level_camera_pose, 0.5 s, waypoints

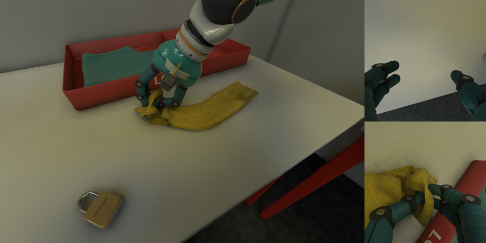R -70 212 279, -56 82 11, -81 -57 15, 1, tips 0 -8 143, 12 11 145, -12 10 146. L -371 58 20, -2 98 18, 99 -1 15, 78, tips 0 48 146, 12 -47 147, -12 -47 147. Base. Head -40 45. Camera 1046, 0 71 71, 100 0 0
R483553320444582511419443515001t500500500i500500500m500500500 L407515255498598518599499515078t500500500i500500500m500500500 B500500500 E500500

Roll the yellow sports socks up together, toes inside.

R485553319425565514436424512001t500510495i500491497m500490496
